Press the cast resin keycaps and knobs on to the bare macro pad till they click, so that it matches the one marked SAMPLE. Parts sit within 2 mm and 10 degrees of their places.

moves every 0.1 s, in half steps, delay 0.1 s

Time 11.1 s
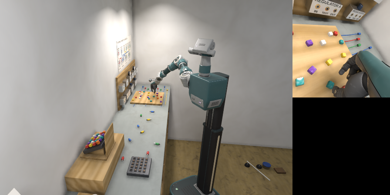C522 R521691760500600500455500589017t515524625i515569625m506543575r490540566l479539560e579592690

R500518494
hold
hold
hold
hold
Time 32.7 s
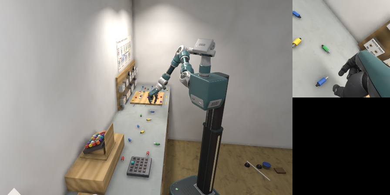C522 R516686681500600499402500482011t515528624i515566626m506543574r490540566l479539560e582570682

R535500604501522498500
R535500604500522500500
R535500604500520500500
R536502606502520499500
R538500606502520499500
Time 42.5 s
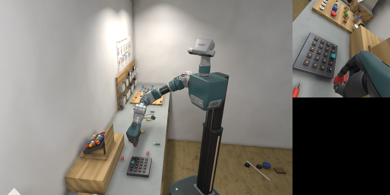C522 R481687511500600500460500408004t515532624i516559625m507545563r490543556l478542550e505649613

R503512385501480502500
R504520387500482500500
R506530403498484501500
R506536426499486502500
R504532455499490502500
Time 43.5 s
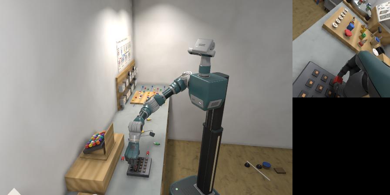C522 R482697475500600500482500402004t515532624i516559625m507545563r490543556l478542550e510648577

R502500499
R504506499
R506514498501498502500
R506516498
R504512501500500500500
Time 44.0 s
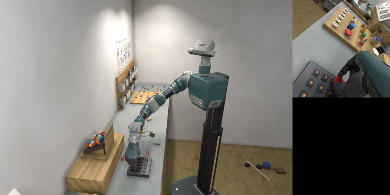C522 R482698475500600500482500402004t516533624i516560625m507545563r490543556l478542550e510648577

R502510501
R502508499
R504508499
R504510499
R502508499
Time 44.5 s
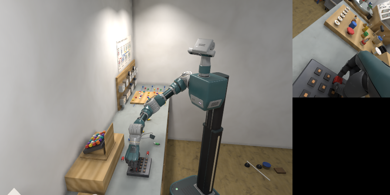C522 R482701475500600500482500402004t516532624i516559625m507545563r490543556l478542550e511649577

R502506499
R504502499
R504496499
R502494499
hold
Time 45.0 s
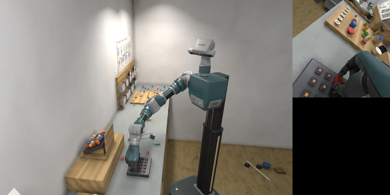C522 R482702475500600500482500402005t516532624i516559625m507545563r490543556l478542550e511650577

hold
R504496499t501515495i502487495
Rt500506498i501495498
Rt500499500i500501500
Ri500501500
Rt501499500i500501500
Rt501498500i500502500
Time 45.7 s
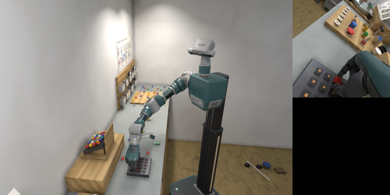C522 R482701475500600500482500402008t515530625i516561625m507545563r490543556l478542550e511650577

Rt500497500i499503500
hold
Rt500499500i500502500m500499503r500499502l500499501
Rt499500500i500502500m500500504r500498506l501498505
Rm500498506r500499504l500498504
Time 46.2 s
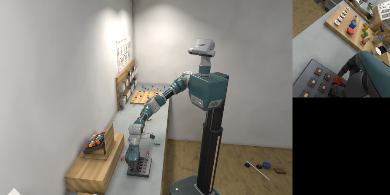C522 R482701475500600500482500402012t516527625i515564625m507544565r490543557l478541551e511649577

R502490499m500500507r500497504l500500504
R502480501r500498504l500499504e490486501
R502464514500506500500m499501504l501499504
R499452535500516500500
R495448566500524500500m500500502r500500502l501500502
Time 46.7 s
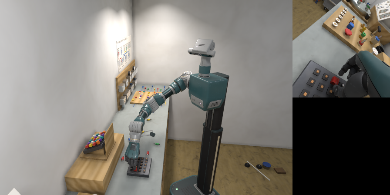C522 R482696477500600500479500402012t515527625i515566625m506544573r490539564l479539558e509648579

R494456591500530500500m500500501l500500501
R495470607500532500500r500501501
R496480611500532500500r500501501
R496490613502532499500
R496496613502532499500
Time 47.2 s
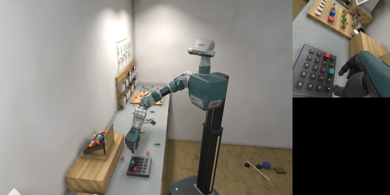C522 R480687502499600499454499411012t515527625i515566625m506544574r490540566l478539560e505649602

R499500615502532499500e511500601
R499500615502532499500
R501502614501532498500
R502502613501532498500
R504502613502532499500
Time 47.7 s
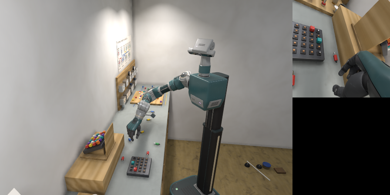C522 R480687532500600500430500429012t515527625i515566625m506544574r490540566l478539560e509650629

R504500613500532500500
R504500613500532500500
R507500614502532499500e538460591
R506500612502532499500e541450588
R508500612502532499500
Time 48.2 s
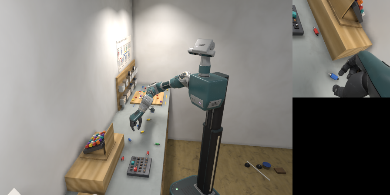C522 R480687562500600500412500452012t515527625i515566625m506544574r490540566l478539560e518644653

R510498611500532500500
R513500613500532500500
R513500613502532499500
R515500612502532499500
R515498612500532500500
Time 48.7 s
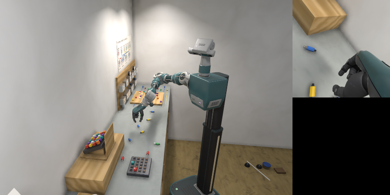C522 R483687592500600500402500479012t515527625i515566625m506544574r490540566l478539560e532627674

R516498612500532500500
R518500611501532498500
R518500611501532498500
R519500613500532500500e548406507
R521498613500532500500
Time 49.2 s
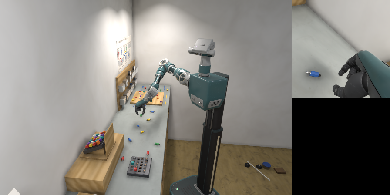C522 R487686622500600500400500508012t515527625i515566625m506544574r490540566l478539560e544599683

R523498612500532500500
R525498611502532499500
R524500610502532499500
R526500609502532499500
R527500611500532500500
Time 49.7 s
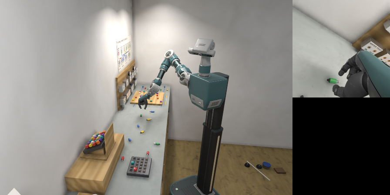C522 R492686652500600500407500537012t515527625i515566625m506544574r490540566l478539560e556580683

R529498610500534500500
R528498608502534499500
R530500608502532499500
R532500609502532499500
R532498609500532500500
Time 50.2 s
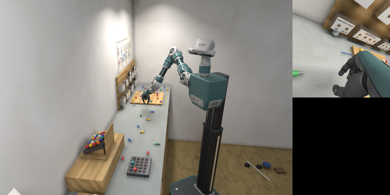C522 R500686681500600500422500562012t515527625i515566625m506544574r490540566l478539560e565572682

R532498607500532500500
R534500607502532499500
R536500606502532499500
R538500606502532499500
R538498606502532499500
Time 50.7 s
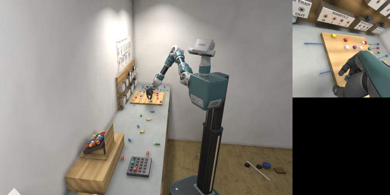C522 R509686710500600500443500582012t515527625i515566625m506544574r490540566l478539560e568569681

R540500605499532498500
R542500605499532498500e457508495
R542500605502532499500e447514496
R543500602502532499500e439524496
R544504600502532499500
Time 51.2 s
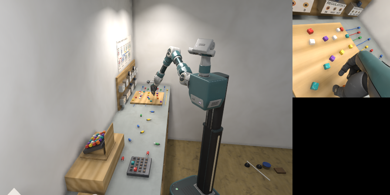C522 R519686738500600500469500595012t515527625i515566625m506544574r490540566l478539560e561570680

R535506580502526499500
R525504551502518499500
R517504531502512499500
R518506526502510499500
R520508526502510499500
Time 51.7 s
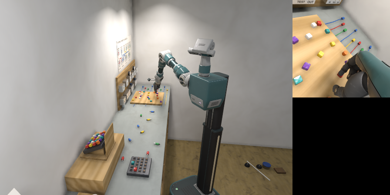C522 R525688755500600500486500599012t515527625i515566625m506544574r490540566l478539560e543577677

R518508526500510500500
R518508528500510500500e475550501
R525516539502514499500e484566509
R527526546502518501500
R525528537502516499500
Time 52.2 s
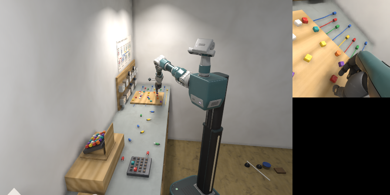C522 R529691764500600500497500600012t515527625i515566625m506544574r490540566l478539560e533589675

R515520517500510500500
R507508502
R503500495502502501500
R503496495
hold
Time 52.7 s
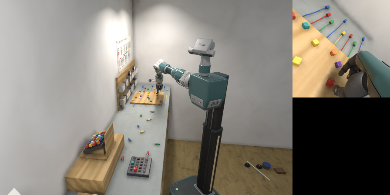C522 R531696768500600500504500600012t515527625i515566625m506544574r490540566l478539560e532599677

R503500495t500498500i500503500
R496510493
R491522490500502500500t500498500
R495524489
R502518491
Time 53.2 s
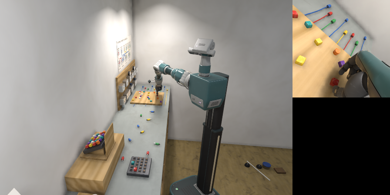C522 R530699768500600500505500600016t515525625i515569625m506544574r490540566l478539560e532601676

R504510493
R505506495
hold
hold
hold
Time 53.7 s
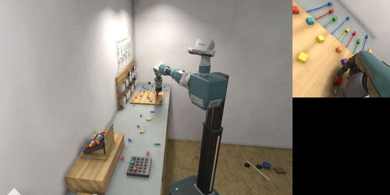C522 R530702767500600500505500600016t515525625i515569625m506544574r490540566l478539560e531604677

hold
hold
R504494491
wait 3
Rt500503500i499498500
Rt500506500i500495500
Rt500506500
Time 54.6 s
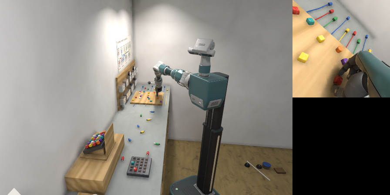C522 R530702767500600500505500600014t515526625i515568625m506544574r490540566l478539560e531603676

Rt500505500i500495500
Rt500505500i500495500
Rt500505500i500495500
Rt500501499i500498499
Rt500507498i501493498m500500499r500500499l500500499
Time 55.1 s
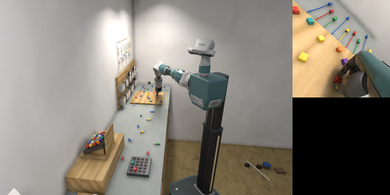C522 R530702767500600500505500600005t515533625i515562626m506544574r490540566l478539560e531603676

Rt501513495i502487495m500500497r500500497l501500497
Rt502518494i503483494
Rm500500497r500500497l501501497
Rm500500497r500500497l501501497
Rm500500497r500500497
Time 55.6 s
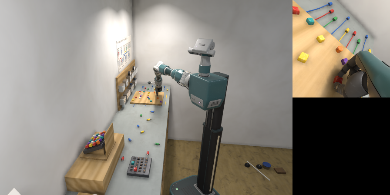C522 R530702767500600500505500600003t515534624i516561625m506544571r490540563l479539556e531603676

Rm500500497r500500497l500500498
R503490495
R503484495m500500497r500501497l500500498
R503472495
R503464495m500500497l500501498
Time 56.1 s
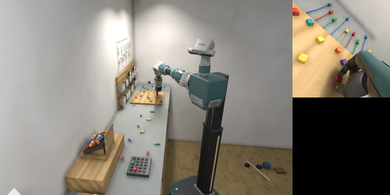C522 R530700767500600500505500600004t515534624i516561625m506544566r490541558l479540553e531602676

R503470495m500500497r499501498
Re503500503
hold
Rm500501499r500502499l500501500
R503496495
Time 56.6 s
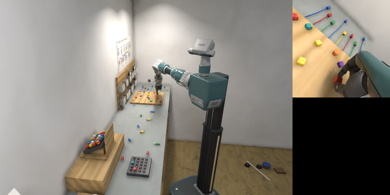C522 R530696767500600500505500600004t515534624i516561625m506544563r490542556l478541551e530599675

R500484484500494500500
R494470471500488500500
R495470466500488500500
R496480470500490500500
R497490474500490500500
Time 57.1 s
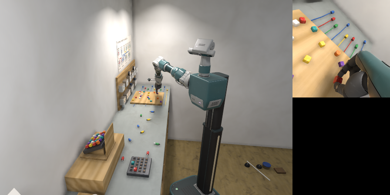C522 R528691763500600500498500600004t515534624i516561625m507545562r490543556l478542551e530592674

R497492474498492501500
R497492474498492501500
R497490474500492500500
R496492472500492500500
R494490472500492500500
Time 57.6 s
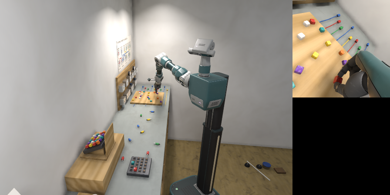C522 R526689757500600500491500600004t515534624i516561625m507545562r490543556l478542551e534583674

R494492472500492500500e557472519
R496494464500490500500e578470528
R496498455498488501500t503517494e582476527
R491496453500486500500e561484518
R487496454500486500500e535488507
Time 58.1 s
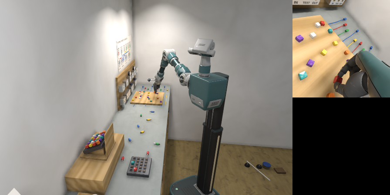C522 R525687750500600500482500598004t515534624i516561625m507545562r490543556l478542551e551574679

R487496454500486500500e524492504
R484494449501484502500e528490503
R477494425499476502500e541488505
R470496398498468501500
R466498385500464500500
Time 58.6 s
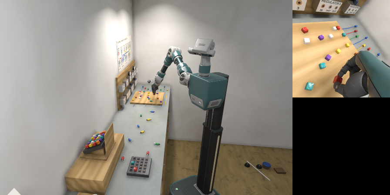C522 R520686735500600500466500594004t516534624i516561625m507545562r490543556l478542551e562570680

R464498385500462500500
R464500385498462501500
R465500387498462501500
R464500385498462501500
R466500385500464500500
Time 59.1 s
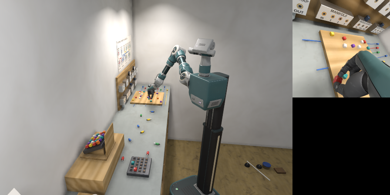C522 R511686705500600500436500577004t516534624i516561625m507545562r490543556l478542551e572568681

R466500385500464500500
R466500385498462501500
R468498386498462501500
R470498386498464501500
R470500384498464501500e466520503
